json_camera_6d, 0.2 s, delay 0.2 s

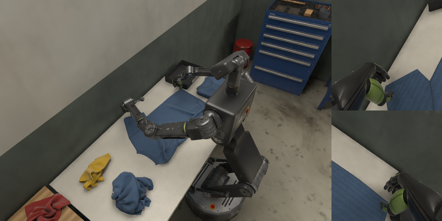R 97 -192 1852, 6 68 73, -76 -45 48, 34, tips 14 23 124, 21 71 125, 4 72 125, -13 72 122, -28 74 109. L -263 14 1686, 6 69 72, 43 64 -64, 34, tips 15 -22 124, 21 -71 126, 4 -71 125, -12 -72 122, -28 -74 110. Base. Camera 1294, -6 -68 -73
{"right": {"position": [0.097, -0.192, 1.852], "rotation": [-0.651, 0.578, -0.493, -0.757, -0.446, 0.478], "gripper": 0.034, "thumb": [0.014, 0.023, 0.124], "index": [0.021, 0.071, 0.125], "middle": [0.004, 0.072, 0.125], "ring": [-0.013, 0.072, 0.122], "little": [-0.028, 0.074, 0.109]}, "left": {"position": [-0.263, 0.014, 1.686], "rotation": [0.903, -0.345, 0.257, 0.427, 0.638, -0.641], "gripper": 0.034, "thumb": [0.015, -0.022, 0.124], "index": [0.021, -0.071, 0.126], "middle": [0.004, -0.071, 0.125], "ring": [-0.012, -0.072, 0.122], "little": [-0.028, -0.074, 0.110]}, "base": [0.000, 0.000, 0.000]}

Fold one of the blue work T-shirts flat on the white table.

{"right": {"position": [0.104, -0.171, 1.862], "rotation": [-0.664, 0.570, -0.485, -0.746, -0.455, 0.487], "gripper": 0.034, "thumb": [0.015, 0.023, 0.124], "index": [0.021, 0.071, 0.125], "middle": [0.004, 0.072, 0.125], "ring": [-0.013, 0.072, 0.122], "little": [-0.028, 0.074, 0.109]}, "left": {"position": [-0.265, 0.034, 1.696], "rotation": [0.929, -0.305, 0.209, 0.365, 0.665, -0.651], "gripper": 0.034, "thumb": [0.015, -0.023, 0.124], "index": [0.021, -0.071, 0.126], "middle": [0.004, -0.071, 0.125], "ring": [-0.012, -0.072, 0.122], "little": [-0.028, -0.073, 0.110]}, "base": [0.000, 0.000, 0.000]}
